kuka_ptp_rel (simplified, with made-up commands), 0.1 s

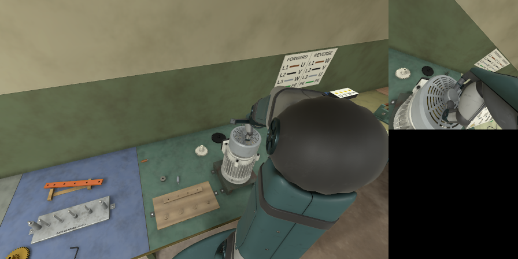R joints 35 0 127 16 0, 440 -250 1103, 0 0 -100, 82 -58 0, 15, tips 16 25 107, 17 66 109, 6 45 63. Torso joints 671. Base. Head -20 43. Camera 18 144 1629, 69 -25 -68, -34 -94 0

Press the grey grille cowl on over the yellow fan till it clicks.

PTP_REL {A1 0.04, A2 0.73, A3 0.42, A4 -1.13, A5 -0.03}
GRIP(0.2)
